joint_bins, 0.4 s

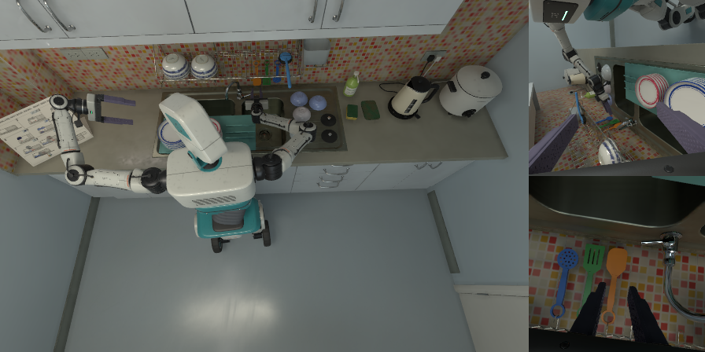R joints 64 46 -87 100 -8 -59 94, 682 -238 139, 95 -8 -30, 8 100 1, 36. L joints 91 82 -65 79 147 -102 23, 402 362 398, 8 -86 -50, -5 50 -86, 128. Torso joints 366. Base. Camera -392 -174 1350, 39 -3 -92, -12 -99 -2

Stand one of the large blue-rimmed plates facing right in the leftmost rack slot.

139 129 123 176 170 115 93 44 128 128 128 128 128 128 128 255 129 128 128 128
